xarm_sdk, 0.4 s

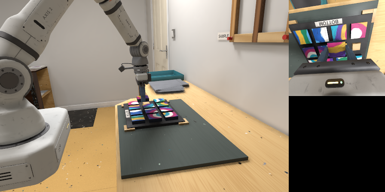R 490 296 890, 0 0 -100, 11 99 0, 53. Base. Camera 311 -566 1156, 21 94 -28, 97 -23 -6
arm.set_servo_cartesian([489.9, 295.8, 890.4, -179.7, 0.1, 173.7])
arm.set_gripper_position(412)
base.move(0.0, 0.0, 0.0)

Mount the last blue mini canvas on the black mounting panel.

arm.set_servo_cartesian([520.9, 369.1, 870.6, -180.1, 0.1, 175.2])
arm.set_gripper_position(350)
